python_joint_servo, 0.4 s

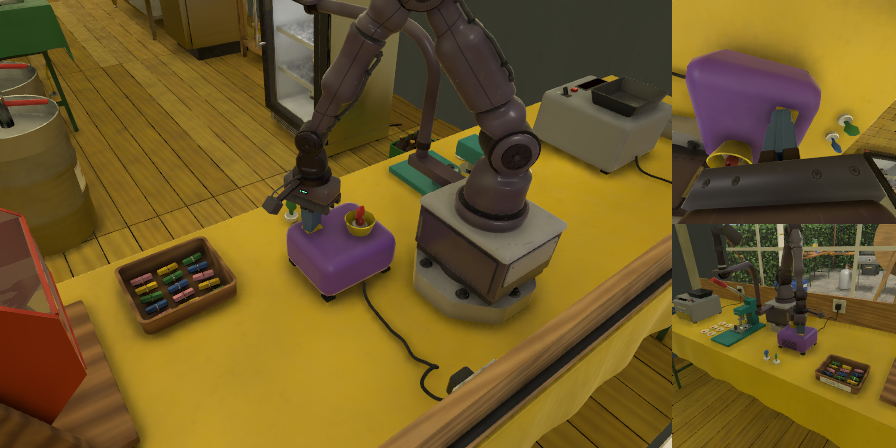R joints 34 31 -8 125 9 25 106, 245 -215 116, 0 0 -100, 42 -91 0, 0. Camera 649 398 708, -47 -62 -63, -81 58 3
arm.servo_j([0.600, 0.537, -0.136, 2.179, 0.165, 0.434, 1.845])
arm.gripper.move(0.000)

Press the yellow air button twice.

arm.servo_j([0.593, 0.525, -0.142, 2.180, 0.164, 0.447, 1.847])
